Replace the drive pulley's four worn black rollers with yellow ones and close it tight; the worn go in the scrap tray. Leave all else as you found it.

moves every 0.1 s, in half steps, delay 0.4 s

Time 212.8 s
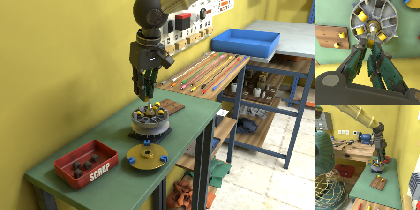C527 R487583426489598518416500446013e601472420

R495528504
R498520501
R498520501
R500512503
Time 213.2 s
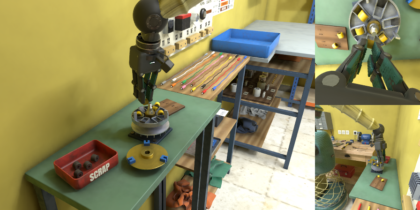C527 R486587426488598517417500444013e599474421

hold
R500498500
hold
hold
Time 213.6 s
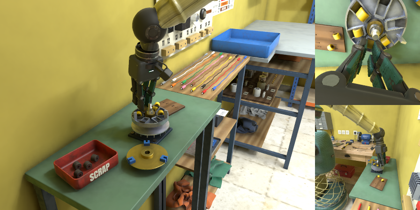C527 R485593427488598517418500442013e597476421

hold
R502498499500500500510
R500500500500500500504
R500494497
